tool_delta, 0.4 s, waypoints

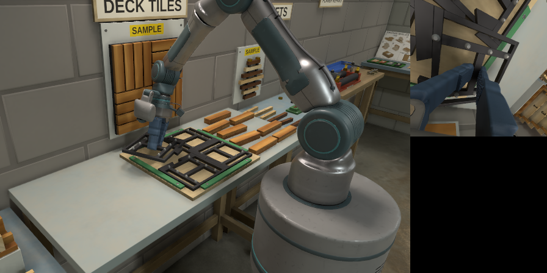R -149 511 972, -13 93 -34, -36 -36 -86, 12. Base. Camera 582, 2 43 90, 100 -5 0

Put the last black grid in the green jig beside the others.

R495467500500488529495 B500500500
